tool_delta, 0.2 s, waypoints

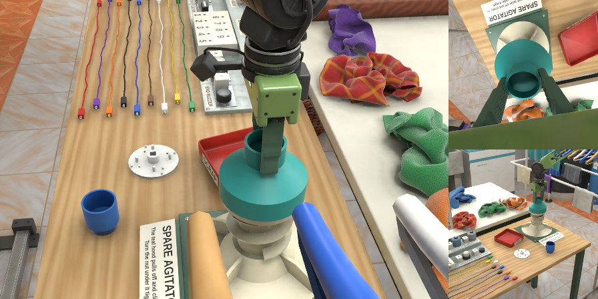R 58 432 517, 0 100 0, -12 0 99, 55. Camera 665, 1 64 77, 100 -1 0

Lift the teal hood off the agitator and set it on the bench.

R500500486500500500489
